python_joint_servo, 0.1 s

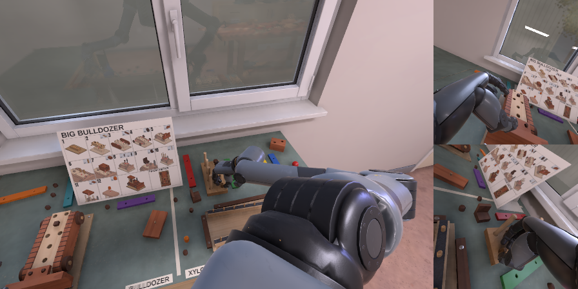R joints -40 55 6 109 53 -31 1, 349 -520 44, 1 0 -100, 100 -1 1, 16, tips 17 31 123, 25 63 124, 6 64 124, -13 40 67. L joints 24 14 0 70 83 -60 -11, 642 97 135, -12 -88 -46, -97 21 -15, 35, tips 17 -11 123, 27 -81 125, 6 -44 75, -13 -41 67. Torso joints 765. Base. Head -58 42. Camera 95 -71 727, 39 -63 -67, -85 -53 0
right.servo_j([-0.698, 0.957, 0.113, 1.900, 0.917, -0.533, 0.026])
right.gripper.move(0.016)
right.move_thumb(0.017, 0.031, 0.123)
right.move_index(0.025, 0.063, 0.124)
right.move_middle(0.006, 0.064, 0.124)
right.move_ring(-0.013, 0.040, 0.067)
left.servo_j([0.413, 0.239, 0.001, 1.217, 1.456, -1.042, -0.192])
left.gripper.move(0.035)
left.move_thumb(0.017, -0.011, 0.123)
left.move_index(0.027, -0.081, 0.125)
left.move_middle(0.006, -0.044, 0.075)
left.move_ring(-0.013, -0.041, 0.067)
torso.move(0.765)
base.move(0.000, 0.000, 0.000)
head.move(-1.011, 0.732)

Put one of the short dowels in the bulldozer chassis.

right.gripper.move(0.009)
right.move_thumb(0.017, 0.034, 0.124)
right.move_index(0.025, 0.059, 0.125)
right.move_middle(0.006, 0.059, 0.124)
right.move_ring(-0.013, 0.040, 0.066)
left.move_thumb(0.017, -0.010, 0.123)
left.move_index(0.026, -0.080, 0.125)
left.move_middle(0.006, -0.043, 0.075)
